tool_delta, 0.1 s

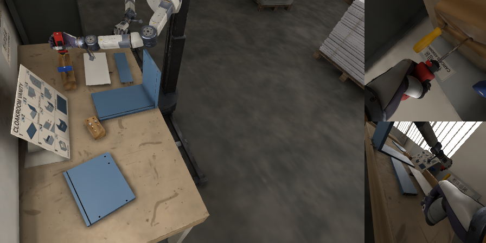R -307 973 1537, -16 88 -44, -29 -47 -83, 0, tips 21 44 80, 17 47 124, 6 44 75, -10 41 66, -23 39 60. L -604 815 1125, -81 7 -58, 58 -10 -81, 2, tips 17 -37 122, 21 -61 123, 4 -47 121, -12 -55 122, -27 -62 109. Base. Camera 1888, 13 76 63, 99 -16 0

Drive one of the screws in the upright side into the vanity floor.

R500500499t501501500i500501501m500499500r500500501l500500500 L464506472496505493498t501478491i499512496m500501500r500500500l500504499 B500500500
